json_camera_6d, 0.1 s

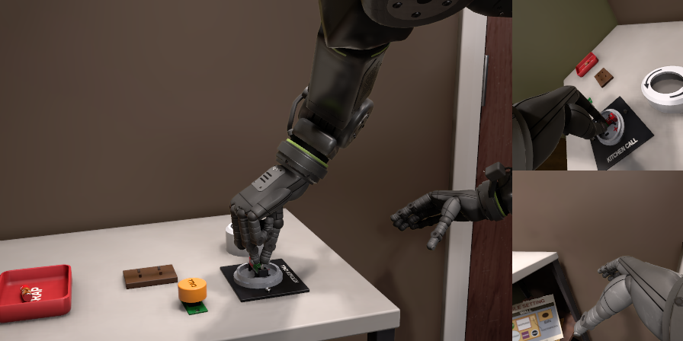R 258 99 1081, -75 65 -6, -37 -34 86, 81, tips 13 -10 103, 18 89 104, 3 90 105, -11 90 102, -24 88 86. L 2 105 818, 2 97 26, 96 -9 27, 0, tips 12 -31 105, 14 -42 105, 5 -37 56, -8 -35 51, -18 -34 46. Base. Camera 1207, -2 -97 -26
{"right": {"position": [0.258, 0.099, 1.081], "rotation": [-0.544, -0.673, -0.501, -0.369, -0.344, 0.863], "gripper": 0.081, "thumb": [0.013, -0.010, 0.103], "index": [0.018, 0.089, 0.104], "middle": [0.003, 0.090, 0.105], "ring": [-0.011, 0.090, 0.102], "little": [-0.024, 0.088, 0.086]}, "left": {"position": [0.002, 0.105, 0.818], "rotation": [-0.280, -0.243, 0.929, 0.960, -0.092, 0.265], "gripper": 0.000, "thumb": [0.012, -0.031, 0.105], "index": [0.014, -0.042, 0.105], "middle": [0.005, -0.037, 0.056], "ring": [-0.008, -0.035, 0.051], "little": [-0.018, -0.034, 0.046]}, "base": [0.000, 0.000, 0.000]}

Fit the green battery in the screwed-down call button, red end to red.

{"right": {"position": [0.258, 0.098, 1.081], "rotation": [-0.543, -0.674, -0.501, -0.368, -0.345, 0.863], "gripper": 0.081, "thumb": [0.013, -0.010, 0.103], "index": [0.018, 0.089, 0.104], "middle": [0.003, 0.090, 0.105], "ring": [-0.011, 0.090, 0.102], "little": [-0.024, 0.088, 0.086]}, "left": {"position": [-0.005, 0.082, 0.805], "rotation": [-0.195, -0.222, 0.955, 0.981, -0.039, 0.191], "gripper": 0.003, "thumb": [0.013, -0.026, 0.105], "index": [0.013, -0.051, 0.105], "middle": [0.005, -0.037, 0.057], "ring": [-0.008, -0.035, 0.052], "little": [-0.018, -0.034, 0.047]}, "base": [0.000, 0.000, 0.000]}
